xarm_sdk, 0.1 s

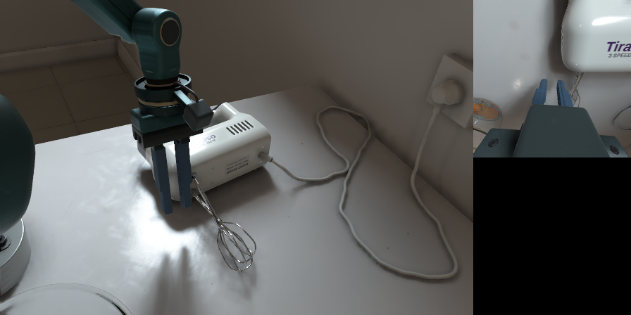R 264 -52 59, 0 -25 -97, 100 4 -1, 17. Camera 85 -486 534, 40 65 -64, 88 -46 9
arm.set_servo_cartesian([264.4, -51.9, 58.8, -179.6, 14.6, 92.6])
arm.set_gripper_position(181)

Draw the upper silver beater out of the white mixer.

arm.set_servo_cartesian([291.7, -64.4, 70.2, -179.9, -3.1, 92.6])
arm.set_gripper_position(213)
